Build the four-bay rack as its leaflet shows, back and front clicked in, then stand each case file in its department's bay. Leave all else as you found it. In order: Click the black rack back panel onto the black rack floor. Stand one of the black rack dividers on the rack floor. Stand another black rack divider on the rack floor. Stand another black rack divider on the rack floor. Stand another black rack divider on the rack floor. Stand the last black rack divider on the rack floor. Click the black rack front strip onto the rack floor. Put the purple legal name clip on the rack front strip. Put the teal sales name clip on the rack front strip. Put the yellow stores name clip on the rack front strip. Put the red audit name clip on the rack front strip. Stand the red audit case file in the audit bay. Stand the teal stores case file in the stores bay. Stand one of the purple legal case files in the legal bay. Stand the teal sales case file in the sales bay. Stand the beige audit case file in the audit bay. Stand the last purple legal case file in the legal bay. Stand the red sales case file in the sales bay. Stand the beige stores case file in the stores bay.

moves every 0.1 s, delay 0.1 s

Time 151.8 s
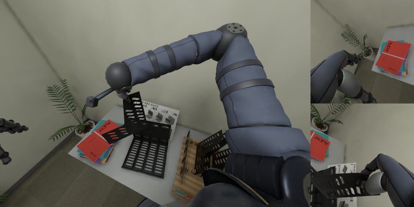C543 R468580341520595525434494575000t515540623i517552625m506550625r490543556l478541551e551518331 L385580289500600500543500410096t515512623i521394624m504394625r488393622l472396602e367574204 E474543

R485528507498481502500e506519507
R485528506498481502500i497483491m498484490
R484527506499481502500t501534481i497487493
R484527507499481502500i496488494m498482489
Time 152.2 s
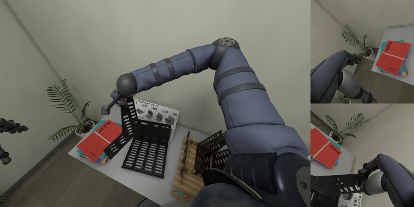C543 R461592344511596527416494554000t515540623i525551625m506551625r490543556l478541551e553527334 L385580289500600500543500410096t515512623i521394624m504394625r488393622l472396602e367574204 E474543

R484527508498481502500i495489495m498483489
R485528508498481501500
R485528508498481501500t503533482i496485493
R485527507498481502500e495514503
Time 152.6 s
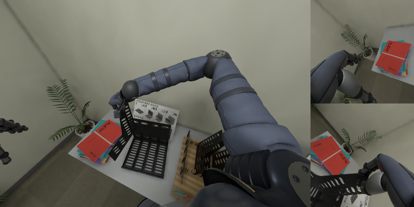C543 R453604347502596526404494528000t514540623i523553625m507551625r490543556l478541551e553536337 L385580289500600500543500410096t515512623i521394624m504394625r488393622l472396602e367574204 E474543

R485525507498482502500i497483492e491510502
R489523507498487501500i497482491
R494519508499492501500
R498511505500496501500i498480490
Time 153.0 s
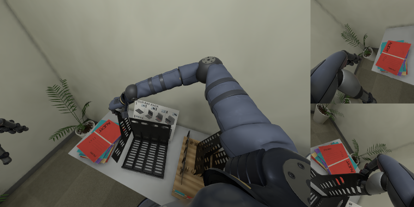C543 R448616351495597523400493506000t515540623i522553625m507551625r490543556l478541551e550542338 L385580289500600500543500410096t515512623i521394624m504394625r488393622l472396602e367574204 E474543

Ri496485493
Ri496488495m498482489
hold
R500499500i497484492
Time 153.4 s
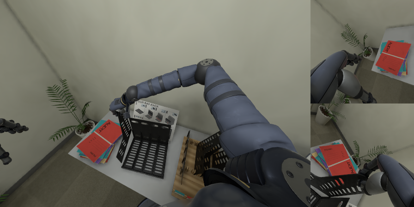C543 R447618352494597524400493504000t515540623i523553625m506551625r490543556l478541551e549543338 L385580289500600500543500410096t515512623i521394624m504394625r488393622l472396602e367574204 E474543

Ri496485492m499483490
R500501501
R501502502499501500500i497484492
R502503503498502501500
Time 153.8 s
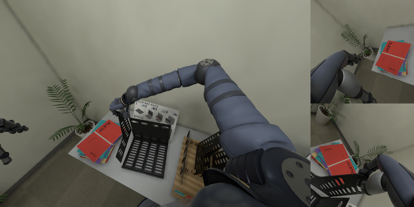C543 R447618352494597523400493504000t514540623i523552625m506551625r490543556l478541551e549544338 L385580289500600500543500410096t515512623i521394624m504394625r488393622l472396602e367574204 E474543

R502503503
R501502503499502501500
R501502504499502500500
R501503504499502500500
